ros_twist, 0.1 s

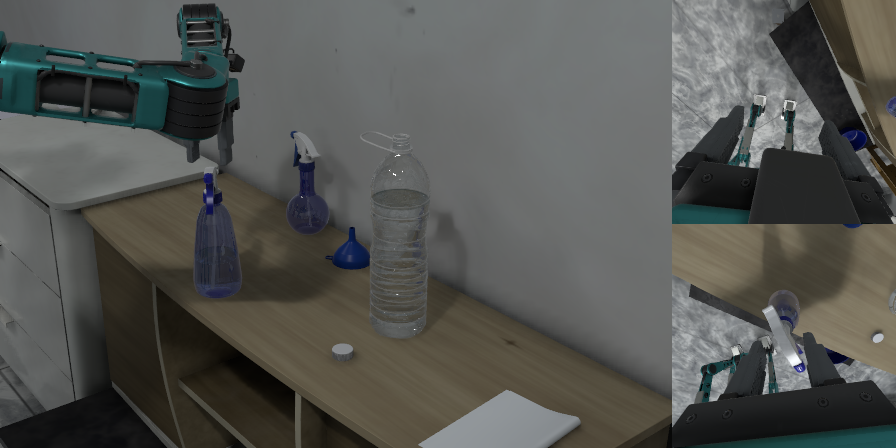R 432 -445 244, 0 0 -100, -15 -99 0, 46. L 473 -16 325, 0 0 -100, 0 -100 0, 94. Camera -956 -847 724, 91 13 -39, 14 -99 -1

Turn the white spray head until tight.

right_twist: {linear: {x: 0.005, y: -0.003, z: -0.144}, angular: {x: 0.00, y: 0.00, z: 0.00}}
right_gripper: {position: 0.046}
left_twist: {linear: {x: 0.000, y: 0.000, z: 0.000}, angular: {x: 0.00, y: 0.00, z: 0.00}}
left_gripper: {position: 0.094}
